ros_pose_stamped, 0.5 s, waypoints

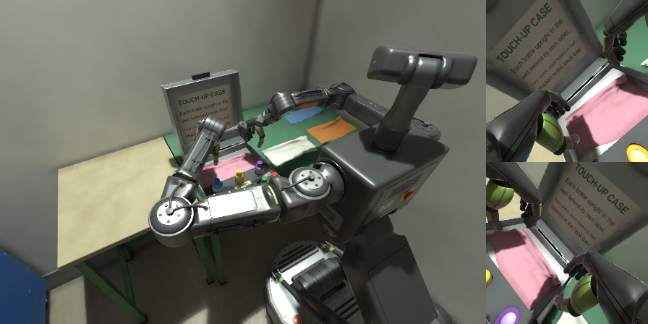R 433 140 912, -3 5 -100, 93 35 -1, 48, tips 15 15 124, 21 78 126, 4 78 126, -13 79 122, -28 81 109. L 427 321 912, -1 2 -100, -99 11 1, 48, tips 15 -15 124, 21 -79 125, 4 -79 125, -12 -80 122, -28 -81 110. Base. Camera -213 531 1497, 65 -34 -68, -47 -88 -1
right_pose: {position: {x: 0.4332, y: 0.1400, z: 0.9124}, orientation: {x: -0.568, y: -0.822, z: -0.013, w: 0.030}}
right_gripper: {position: 0.0478}
right_thumb: {thumb_x: 0.0149, thumb_y: 0.0153, thumb_z: 0.1243}
right_index: {index_x: 0.0210, index_y: 0.0780, index_z: 0.1258}
right_middle: {middle_x: 0.0038, middle_y: 0.0781, middle_z: 0.1256}
right_ring: {ring_x: -0.0127, ring_y: 0.0787, ring_z: 0.1216}
right_little: {little_x: -0.0280, little_y: 0.0807, little_z: 0.1094}
left_pose: {position: {x: 0.4271, y: 0.3209, z: 0.9118}, orientation: {x: -0.668, y: 0.744, z: 0.011, w: 0.001}}
left_gripper: {position: 0.0484}
left_thumb: {thumb_x: 0.0149, thumb_y: -0.0154, thumb_z: 0.1240}
left_index: {index_x: 0.0215, index_y: -0.0788, index_z: 0.1254}
left_middle: {middle_x: 0.0040, middle_y: -0.0789, middle_z: 0.1250}
left_ring: {ring_x: -0.0124, ring_y: -0.0795, ring_z: 0.1219}
left_little: {little_x: -0.0277, little_y: -0.0812, little_z: 0.1096}
base: {forward: 0.0000, left: 0.0000, turn_left: 0.000}

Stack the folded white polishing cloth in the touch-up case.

right_pose: {position: {x: 0.4343, y: 0.1373, z: 0.9192}, orientation: {x: -0.569, y: -0.822, z: -0.016, w: 0.025}}
right_gripper: {position: 0.0508}
right_thumb: {thumb_x: 0.0146, thumb_y: 0.0145, thumb_z: 0.1243}
right_index: {index_x: 0.0209, index_y: 0.0796, index_z: 0.1258}
right_middle: {middle_x: 0.0039, middle_y: 0.0798, middle_z: 0.1255}
right_ring: {ring_x: -0.0127, ring_y: 0.0806, ring_z: 0.1216}
right_little: {little_x: -0.0279, little_y: 0.0825, little_z: 0.1093}
left_pose: {position: {x: 0.4274, y: 0.3187, z: 0.9195}, orientation: {x: -0.670, y: 0.742, z: 0.004, w: 0.006}}
left_gripper: {position: 0.0501}
left_thumb: {thumb_x: 0.0146, thumb_y: -0.0144, thumb_z: 0.1240}
left_index: {index_x: 0.0214, index_y: -0.0796, index_z: 0.1254}
left_middle: {middle_x: 0.0041, middle_y: -0.0797, middle_z: 0.1250}
left_ring: {ring_x: -0.0124, ring_y: -0.0803, ring_z: 0.1219}
left_little: {little_x: -0.0277, little_y: -0.0816, little_z: 0.1096}
base: {forward: 0.0002, left: 0.0000, turn_left: 0.000}
